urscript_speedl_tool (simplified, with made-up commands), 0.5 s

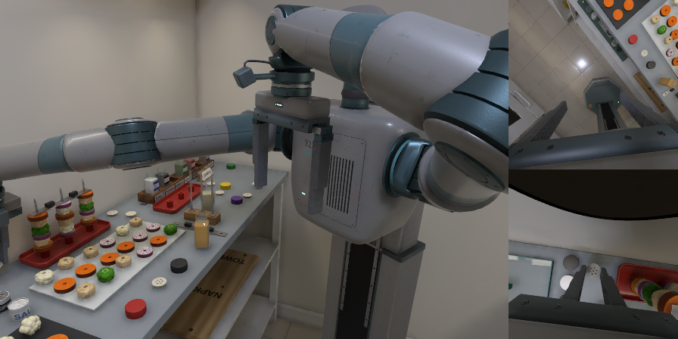R -624 509 740, -17 98 6, 35 0 94, 34. L 60 234 565, 0 100 0, -61 0 79, 128. Base. Camera 563, 1 32 95, 100 -2 0

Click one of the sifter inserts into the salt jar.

right: speedl(in_tool([0.040, 0.067, -0.254, 0.00, 0.00, 0.00]), a=5)
right: rq_move(194)
left: speedl(in_tool([0.000, 0.000, 0.000, 0.00, 0.00, 0.00]), a=5)
left: rq_move(0)
set_base([0.000, 0.000, 0.000])
